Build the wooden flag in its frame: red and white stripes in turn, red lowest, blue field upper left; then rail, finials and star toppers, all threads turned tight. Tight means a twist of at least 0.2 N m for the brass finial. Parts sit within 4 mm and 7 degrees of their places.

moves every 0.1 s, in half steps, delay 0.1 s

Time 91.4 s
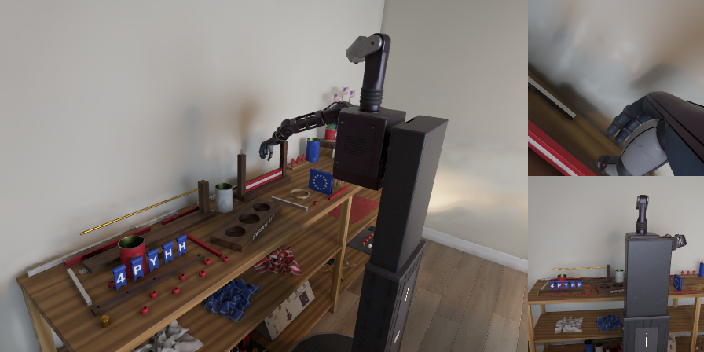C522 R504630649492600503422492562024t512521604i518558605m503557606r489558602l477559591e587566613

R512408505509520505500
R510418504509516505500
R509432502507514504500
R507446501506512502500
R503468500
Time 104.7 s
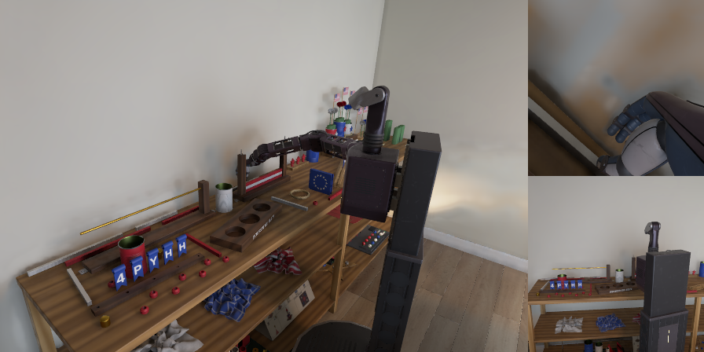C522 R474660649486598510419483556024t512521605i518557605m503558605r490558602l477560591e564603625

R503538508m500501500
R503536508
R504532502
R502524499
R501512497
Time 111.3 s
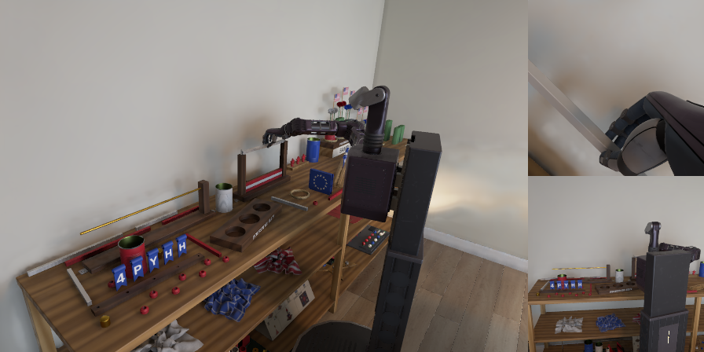C522 R504616650462589525426454549009t512526605i518548605m503547605r489546602l477544592e606592635

R506500498t501509497
R507500495497500499500t501508498i500495499
R504500495493500493500t501507498
R499500496487500485500i500495498r500499500
R496502498484500480500t501506498e482478498
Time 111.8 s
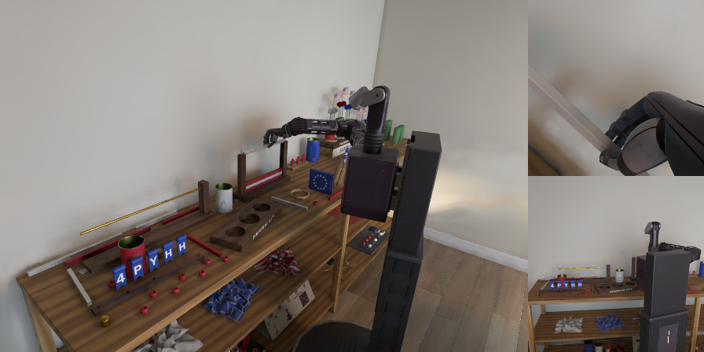C522 R505616650465591522424458550009t512527605i518549606m503548605r489546602l477544592e607592635

R496504501483500478500t501505499i500496499
R496504501481500479500t501505499i499494498r501498499
R494506502482500481500t502509497i499492497m500497499r501497499
R496508501486500483500t502509498
R497510499491500487500t502508498i500494498m500498499r500498499
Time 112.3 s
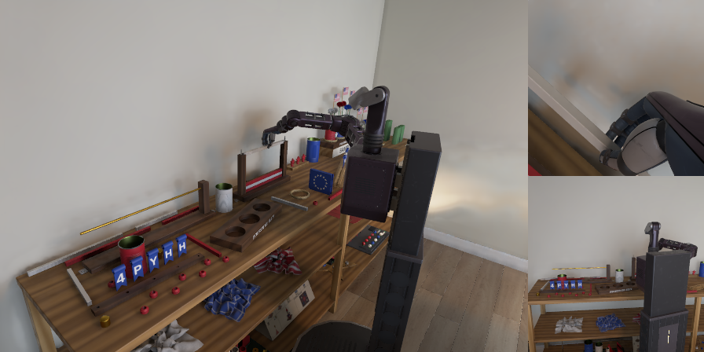C522 R504617650482598507419481555008t512527604i518548605m503548605r490546602l477544592e600587634

R499510498495500493500t502509498i500493498
Rt501508498i500494498
hold
Rt501506498i499495498
Rr500499499
R501508497t501505499
R502522499t501508498i500494498
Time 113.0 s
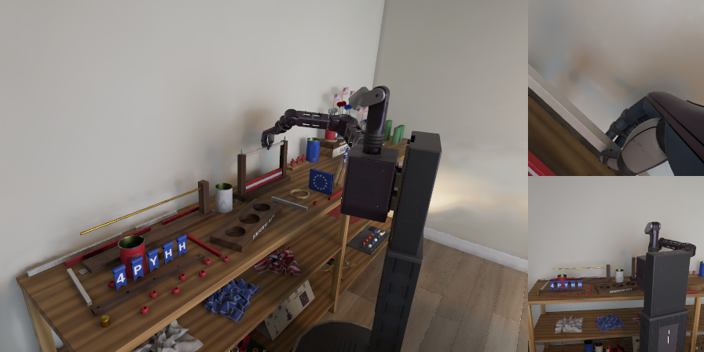C522 R504619651486599504418486556009t512527604i518548605m503548605r489547602l477544592e597586634

R504540499t502511497i500492497m500497499
R503552498
R501562497r501499500
R501566497t501510497
R501566497500500500500t501509498i499493498e501516502
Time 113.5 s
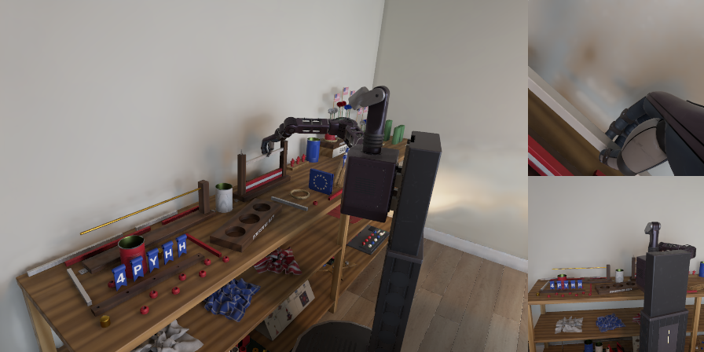C522 R504630651486599504418486556008t513528604i518548605m503548605r489547602l477544592e598591635

R501560497
R501554497t501508498
R502548496t501507498i499494498m500498499
R501542497t500505498i499495498
R501534497t500504499i500496499m500499500
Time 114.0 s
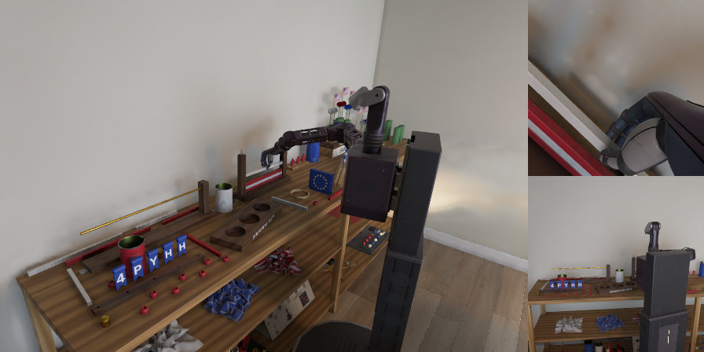C522 R504646651486599504418487556008t513528605i518549606m503548605r490547602l477544592e597595635

R503528498t500503499r499500500
R503522498t501506498i500495498m500498499
R502514499t501505499r500499500
Ri499495498
Rt501508498i499493498r501498499
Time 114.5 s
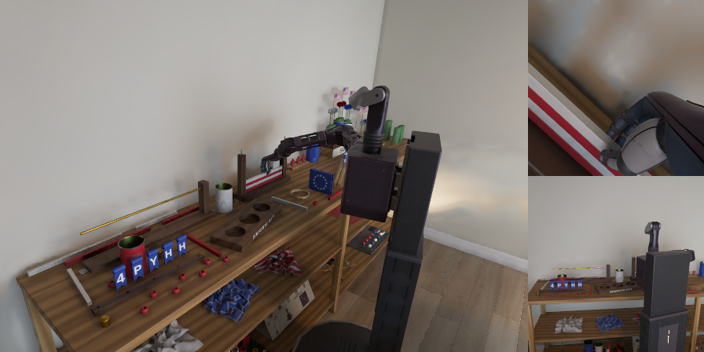C522 R504653651486599504418486556008t513527604i518549606m503548605r489547602l477544592e596598635

Rt501512496i499492497m501497499
hold
Rt500505499i500496499m500498500r500499500
R501502497t500499500i501500500m499500500r500500501
Rt500497500i500502500m499502500r500502500l500502500
Rt500495500i500504500m500504500r500504500l500505500
Rt500492500i500509500m500509500r500511499l500514500
Rt500496500r500508500l500513500
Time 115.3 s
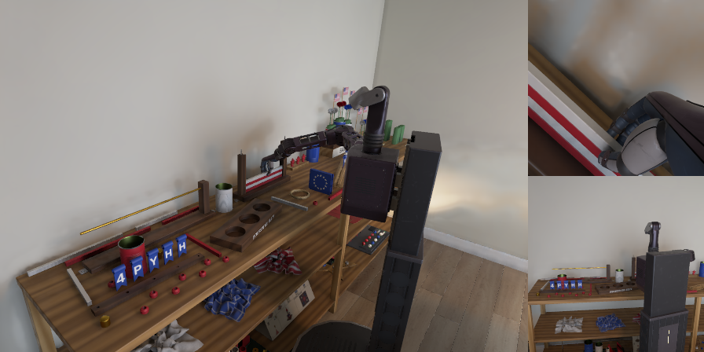C522 R505654651486599504418487556013t513525604i518551606m503550605r490549602l477546592e596598635

Ri500504500r500506500
Rm501502500l500504500
R502490496
R504478495
R510466490499504498500
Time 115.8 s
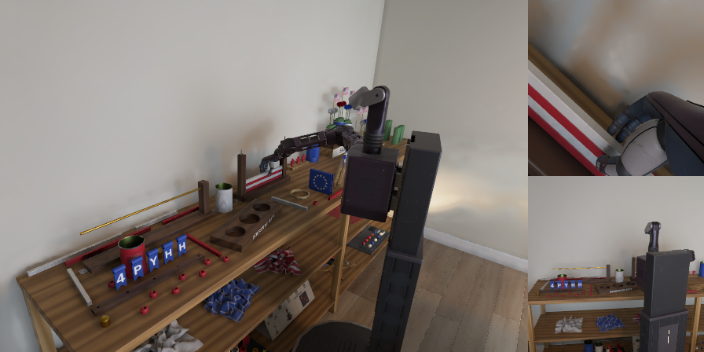C522 R505653651486599504418487556025t513521604i518558606m503558605r490558602l477559592e596598635

R521462481498508497500
R531460471497510495500
R541460465494512495500
R550460456493516493500e533482499
R558460451492518491500
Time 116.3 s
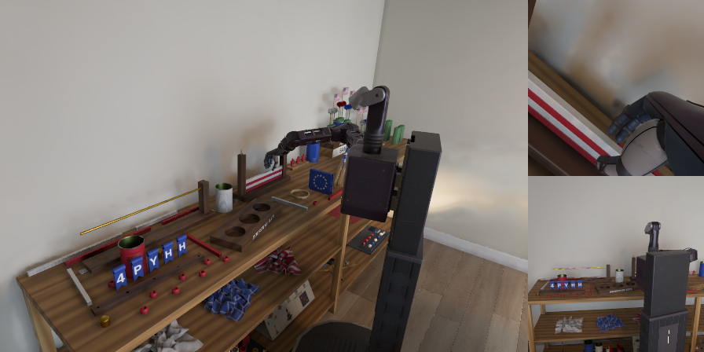C522 R511644645489599502422490562025t513521604i518558606m504558605r490558602l477559592e602595635

R559460448490518490500
R557462452490518492500
R548468457490516492500
R540474466493512493500
R526482475495508496500
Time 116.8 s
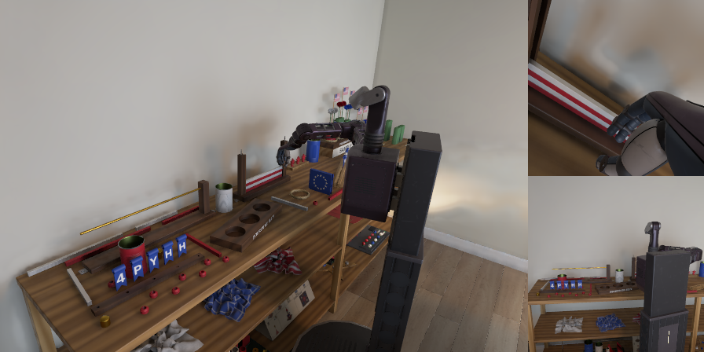C522 R526634633495600495433501574025t513521604i518557606m504558605r490558602l477559592e610592635

R513490487498504497500
R504496495499502498500
R499500498
hold
B501504502
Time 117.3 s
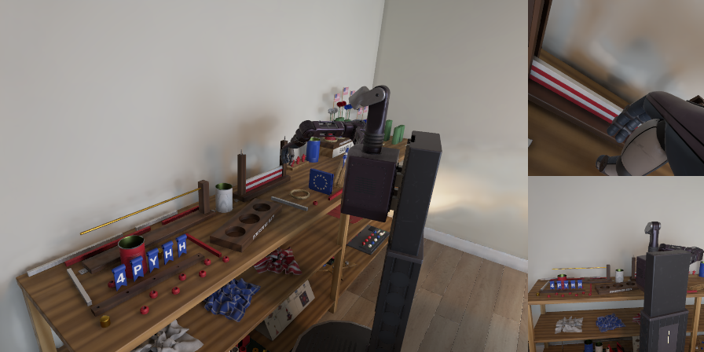C522 R530632630497600493436504577025t513521604i518557606m504558605r490558602l477559592e612592634

B505514509
B510529519
B514541528
B517550534
B518554536
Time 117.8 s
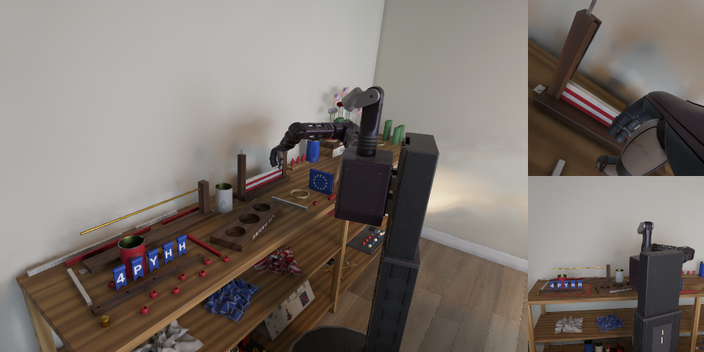C522 R513632614497600493431504572025t513521604i518558606m504558605r490558602l477559592e597592626

B517551534
B514544530
B511532522
B506518513
B503508506
